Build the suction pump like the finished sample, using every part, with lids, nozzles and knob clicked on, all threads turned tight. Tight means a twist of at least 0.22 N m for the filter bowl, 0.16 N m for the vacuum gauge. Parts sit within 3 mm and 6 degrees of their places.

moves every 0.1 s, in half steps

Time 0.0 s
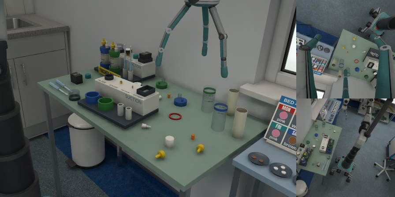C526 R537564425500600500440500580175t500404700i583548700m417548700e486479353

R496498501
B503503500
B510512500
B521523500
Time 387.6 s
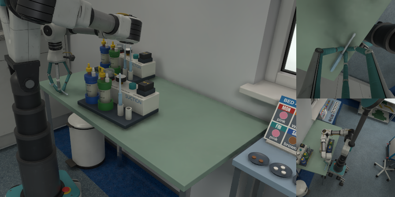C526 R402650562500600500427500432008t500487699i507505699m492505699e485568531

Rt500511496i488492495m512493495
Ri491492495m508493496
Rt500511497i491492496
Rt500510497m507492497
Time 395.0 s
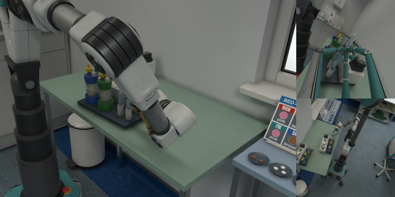C526 R490612493443499582582498557004t500488699i505504698m495504698e487546391

R496542501
R496534501499500498500
R496520501
hold
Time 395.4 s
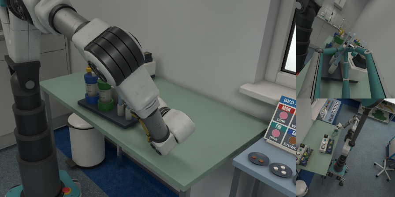C526 R490618493443499582582498557004t500488699i505504698m495504698e487550392

hold
hold
hold
Rm509494496
Rt500506498i496496498m503497498
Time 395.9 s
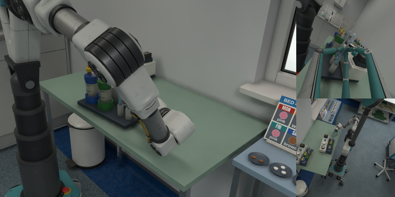C526 R490619493443500582582498557004t500488699i505504698m495504698e487550392

Rt500498500i506502500m494502500
Rt500493501i511505502m489505502
Rt500493501i512505502m488505502
hold
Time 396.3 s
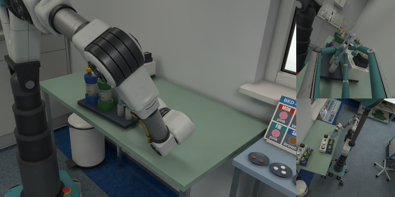C526 R490619493443500582582498557022t500482699i514508700m485509699e487550392

Ri503501500m498501500
hold
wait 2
R510490483
R522476465
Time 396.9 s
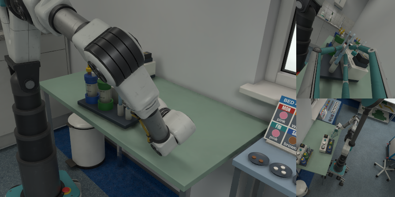C526 R491618492443500582582498557026t500480700i517510700m483510700e487550392

R531444454
R532412451
R534390447
R539386441
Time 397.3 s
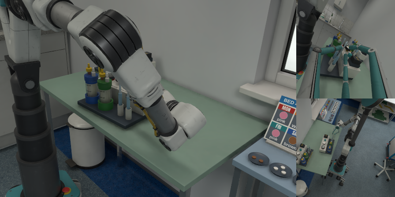C526 R496606484443500582582498557026t500480700i517510700m483510700e486541389

R547394428
R553406419
R550424424
R540440435
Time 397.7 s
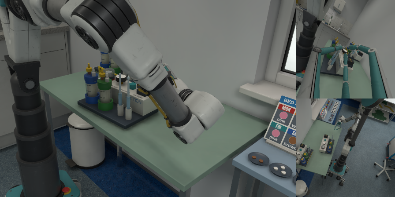C526 R504594474443501582582498557026t500480700i517510700m483510700e483530387

R525460458
hold
hold
hold
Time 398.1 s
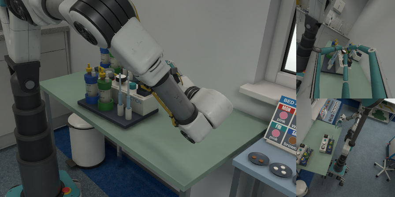C526 R507589468443500582582498557026t500480700i517510700m483510700e483528387

hold
hold
hold
hold
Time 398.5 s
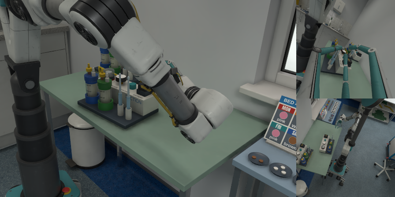C526 R507589468443500582582498557026t500480700i517510700m483510700e483528387

hold
hold
hold
hold
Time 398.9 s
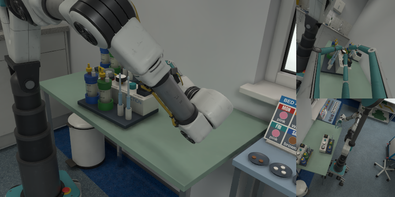C526 R507589468443500582582498557026t500480700i517510700m483510700e483528387

done
